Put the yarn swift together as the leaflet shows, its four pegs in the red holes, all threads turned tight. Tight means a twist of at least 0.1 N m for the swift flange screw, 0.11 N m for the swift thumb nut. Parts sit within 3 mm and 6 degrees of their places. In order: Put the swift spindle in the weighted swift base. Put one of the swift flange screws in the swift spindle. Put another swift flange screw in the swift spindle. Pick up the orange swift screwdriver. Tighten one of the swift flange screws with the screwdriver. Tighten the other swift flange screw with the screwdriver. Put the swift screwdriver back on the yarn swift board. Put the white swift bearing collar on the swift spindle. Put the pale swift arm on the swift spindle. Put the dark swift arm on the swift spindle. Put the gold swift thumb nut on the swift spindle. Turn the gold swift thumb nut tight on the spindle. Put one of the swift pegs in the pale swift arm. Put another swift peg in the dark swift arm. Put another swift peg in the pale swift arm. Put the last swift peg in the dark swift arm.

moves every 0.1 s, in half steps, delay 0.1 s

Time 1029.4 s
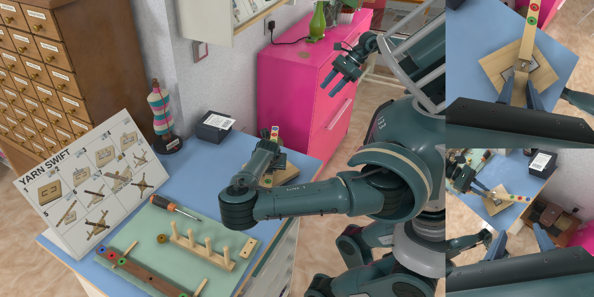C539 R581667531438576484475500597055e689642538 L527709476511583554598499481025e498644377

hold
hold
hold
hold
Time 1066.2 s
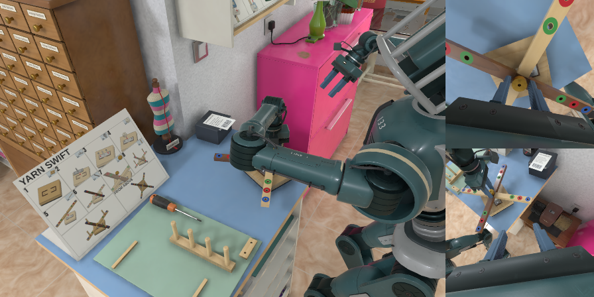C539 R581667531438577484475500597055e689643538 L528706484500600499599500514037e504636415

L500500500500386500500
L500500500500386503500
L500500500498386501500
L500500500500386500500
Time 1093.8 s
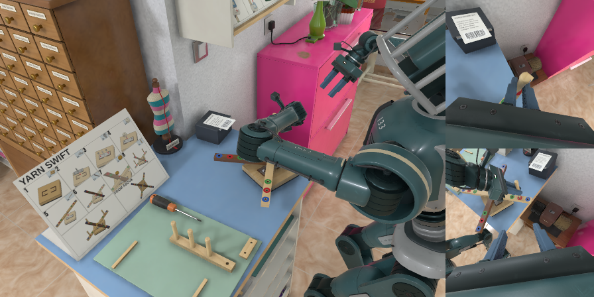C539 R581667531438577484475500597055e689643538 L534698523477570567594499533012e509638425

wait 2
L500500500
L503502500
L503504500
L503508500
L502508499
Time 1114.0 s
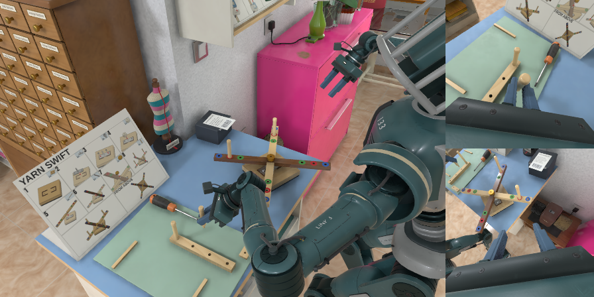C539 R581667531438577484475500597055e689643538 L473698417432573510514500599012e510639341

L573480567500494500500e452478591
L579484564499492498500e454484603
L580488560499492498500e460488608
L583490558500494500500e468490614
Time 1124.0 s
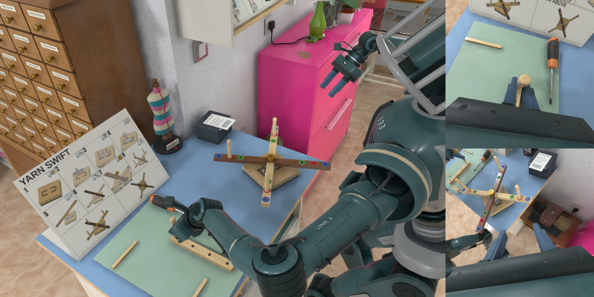C539 R581667531438576484475500597055e689643538 L449709414445576534552499586012e515641335

L544456539500520500500
L565450555500528500500
L578454567500534500500
L584462570500536500500
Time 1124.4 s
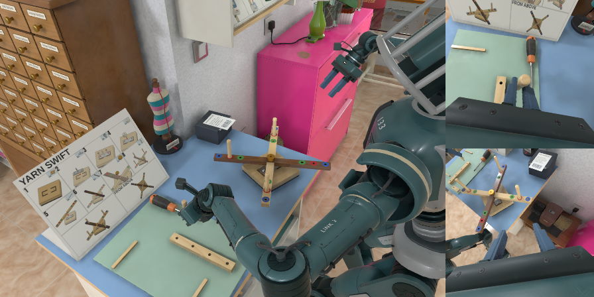C539 R581667531438576484475500597055e689643538 L462698425452576544568500574012e517640333

L586468573502536499500
L589474574502538499500
L592480571500538500500
L594484570499538498500
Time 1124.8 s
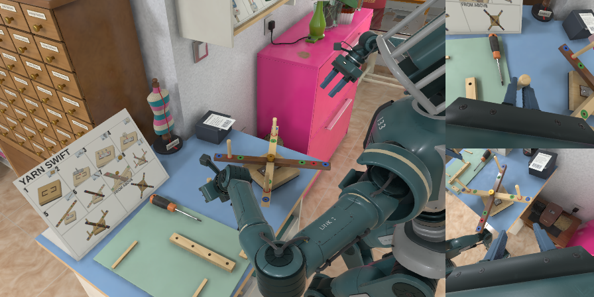C539 R581667531438577484475500597055e689643538 L482692439466576555585500552012e514639336

L595486568499536498500
L597488567502536499500e473480542
L600490565502536499500e472478545
L600494559500536500500e472482553
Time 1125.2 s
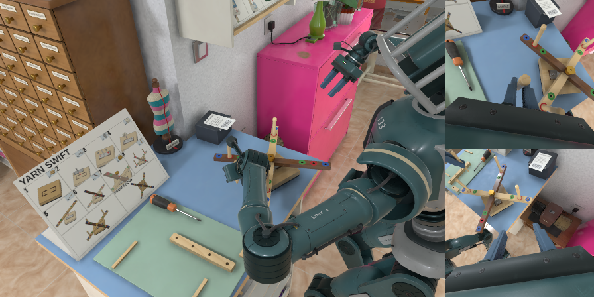C539 R581667531438577484475500597055e689643538 L500689451480576562595499531012e510636342

L603496556500536500500e471486559
L603496556502534499500e471484564
L606500554502532499500e472486574
L608504550500532500500e473488579
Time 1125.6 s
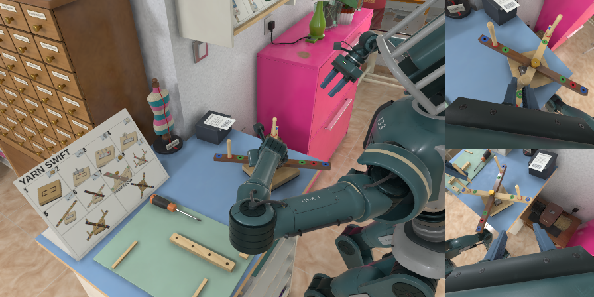C539 R581667531438577484475500597055e689643538 L525689464498576565600499503012e502632359

L608504547500532500500e476492586
L609508544502532499500e482496589
L607512542502530499500e487502595
L606516541500528500500e492508604
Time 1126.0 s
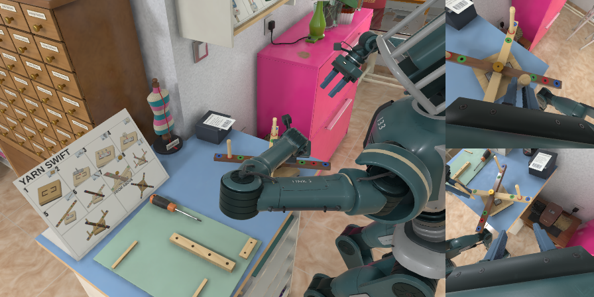C539 R581667531438577484475500597055e689643538 L545690472511576564599499483012e499630374

L597522536500526500500e499512601
L580526529502522499500e504520581
L550526518502514499500e503524550
L522522507500506500500
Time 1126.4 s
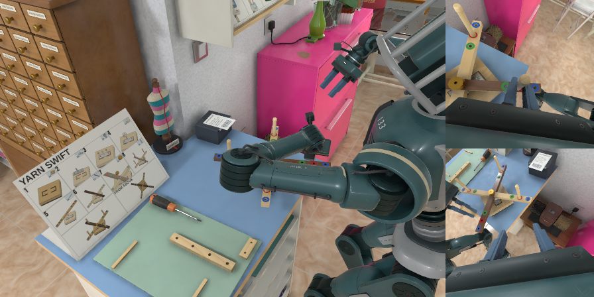C539 R581667531438577484475500597055e689643538 L564695479523576561594499466012e499633394

L506514500
hold
hold
hold
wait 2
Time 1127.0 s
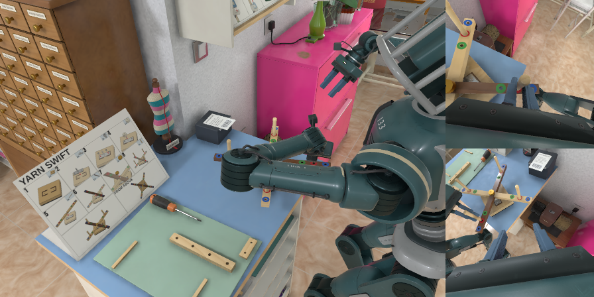C539 R581667531438576484475500597055e689643538 L566697479523576560594500465012e499636398

hold
L500502500
hold
L499504498
L499508498
L500510500
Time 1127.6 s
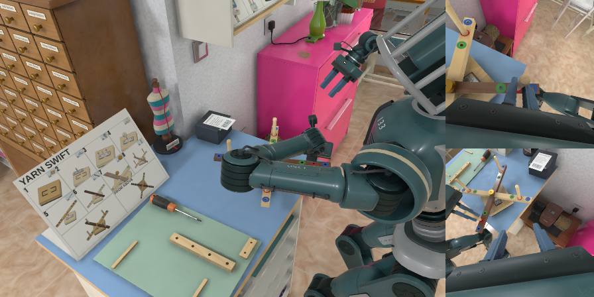C539 R581667531438577484475500597055e689643538 L566698479523576560594500465012e499637397

L500508500
L500506500500502500500
L500506500
L500508500
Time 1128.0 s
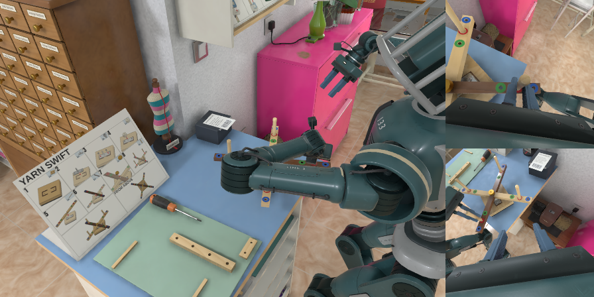C539 R581667531438577484475500597055e689643538 L566700479524576560593499464012e499638397

L500510500
L500512500
L500512500
L500510500
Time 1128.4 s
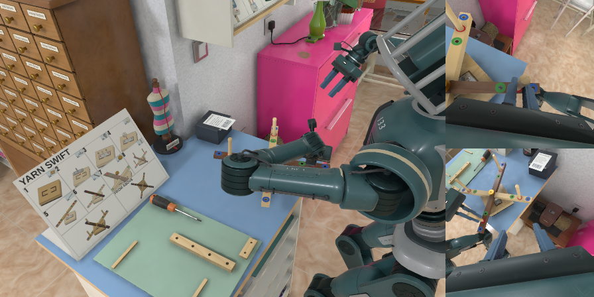C539 R581667531438577484475500597055e689643538 L566702479524576560593499464012e499639398

L500496500
hold
hold
hold
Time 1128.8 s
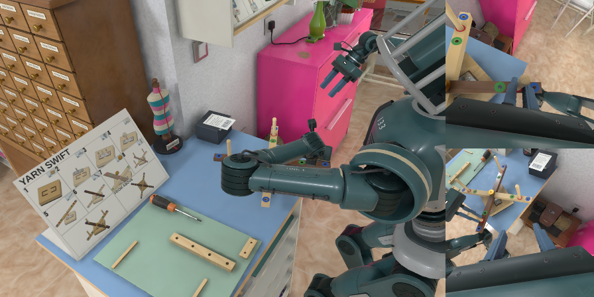C539 R581667531438577484475500597055e689643538 L566702479524576560593499464012e499640398

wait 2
L500492500
L500484500
L500482500
L500484500
L500490500
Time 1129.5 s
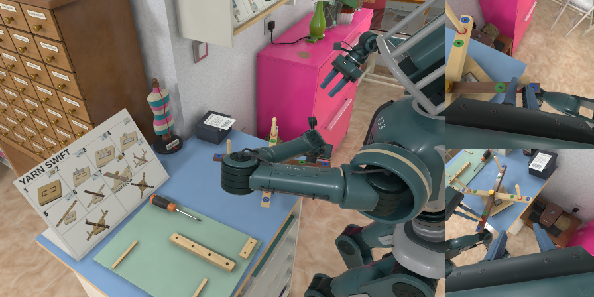C539 R581667531438576484475500597055e689643538 L566699479524576560593499464012e499637397

hold
hold
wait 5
L498500501500498500500
L498502501
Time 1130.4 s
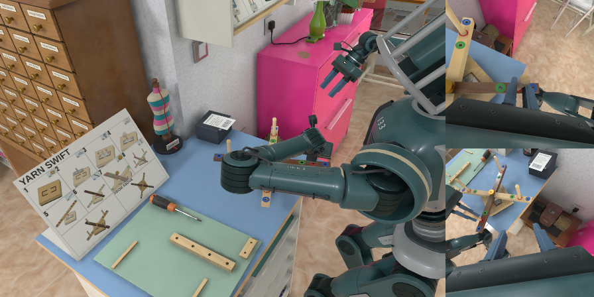C539 R581667531438577484475500597055e689643538 L566698479524576560593499464012e499637397

L498506501
L500508500
L500506500
L500506500
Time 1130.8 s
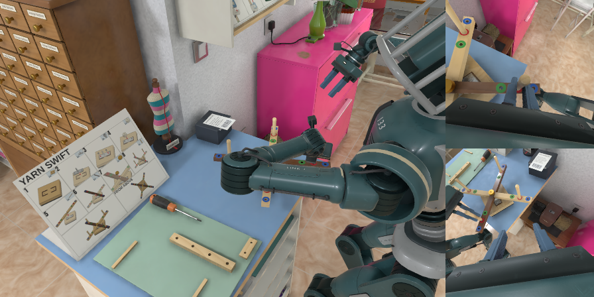C539 R581667531438577484475500597055e689643538 L565699479523576560594499465012e499638397

L500506500
L502508499
L500510500
L500512500
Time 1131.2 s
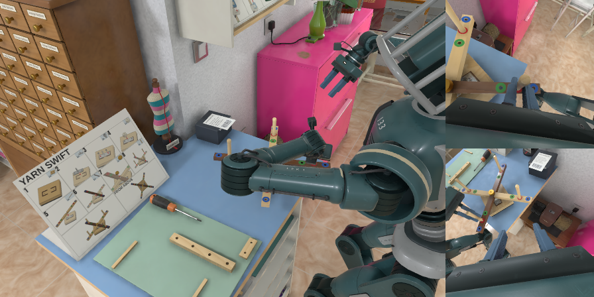C539 R581667531438577484475500597055e689643538 L566701479523576560594499465012e499640397

L500512500
L499510498
L499508498
hold
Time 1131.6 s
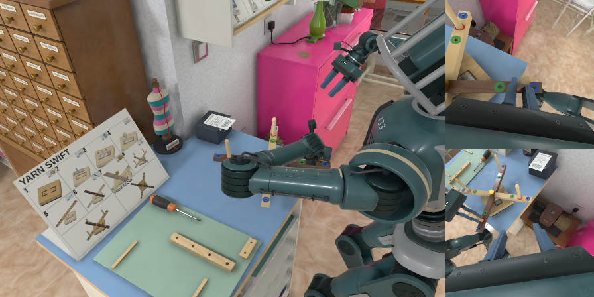C539 R581667531438577484475500597055e689643538 L566703479523576560594499465012e499641397

hold
L498500501
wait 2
L498500501501500502522
hold
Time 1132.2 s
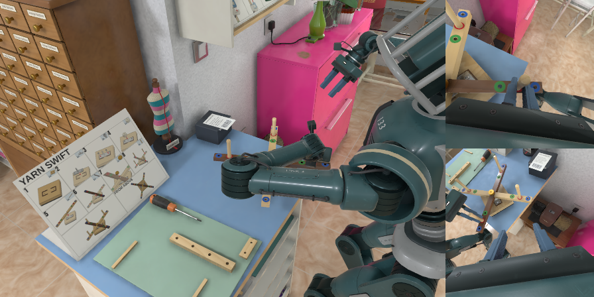C539 R581667531438576484475500597055e689643538 L566703479524576560594499465012e499642397

L500500500500500500500
L502500499
hold
hold
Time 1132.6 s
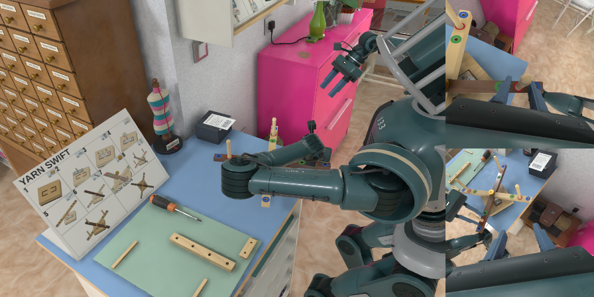C539 R581667531438577484475500597055e689643538 L565703479523576561594500465034e499642397

L492462475e495462467
Re500500500 L484428456500500500526e496430440
L485430468
L492448497
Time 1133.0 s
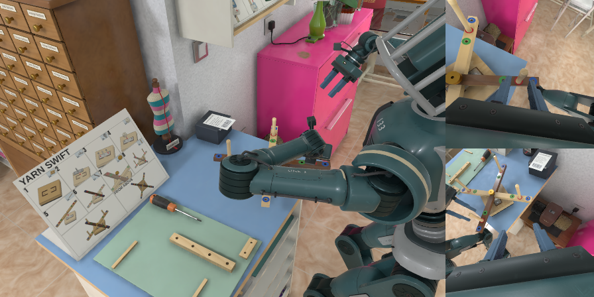C539 R581667531437576484475500597055e689643538 L563692473523576561594500465044e498632389

L492446518
L488426526
L488412526e516436500
L488410523e516438494
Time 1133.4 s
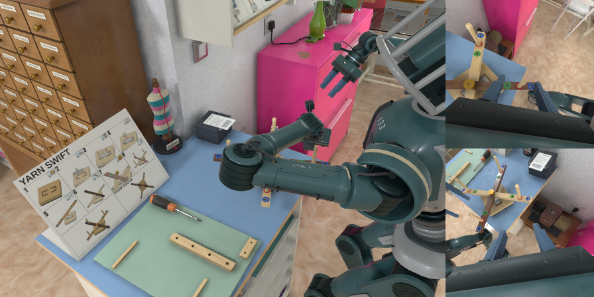C539 R581667531438577484475500597055e689643538 L561680477523576560594500465060e499625388

L487412525497500500500
L485426526
L485478523
L486528517
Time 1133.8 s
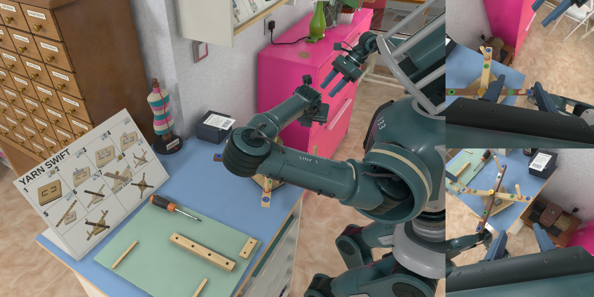C539 R581667531438577484475500597055e689643538 L558665483523577559594500465060e502614389

L492544509
L497530505
hold
L500504500
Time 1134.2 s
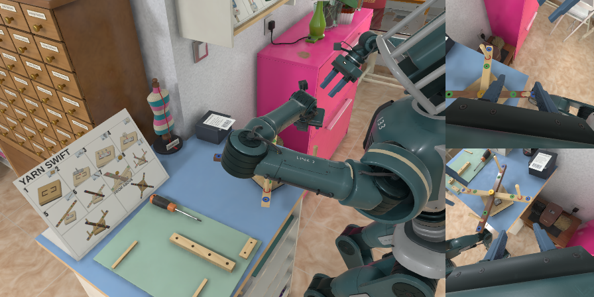C539 R581667531438577484475500597055e689643538 L557671484523577559594499465060e501618391

hold
hold
hold
L509508492498498501482
L517518483496494501500
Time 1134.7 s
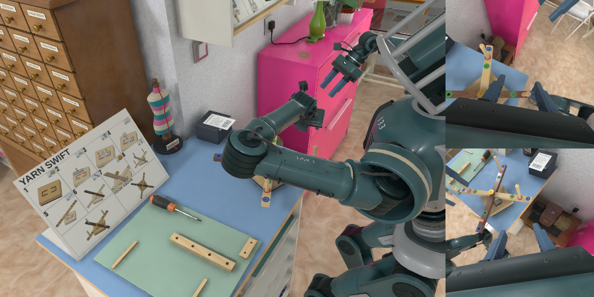C539 R581667531438577484475500597055e689643538 L557672483522577559594499465056e502618391

L526542475491486502500
L531564471489482502500e506500537
L525570471489482502500
L518562474491486502500
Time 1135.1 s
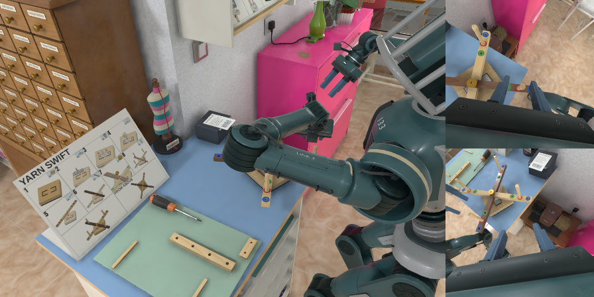C539 R581667531438577484475500597055e689643538 L563683478515582556597499476042e502618397

L510544481494490502500
L507528489
L502512496
hold
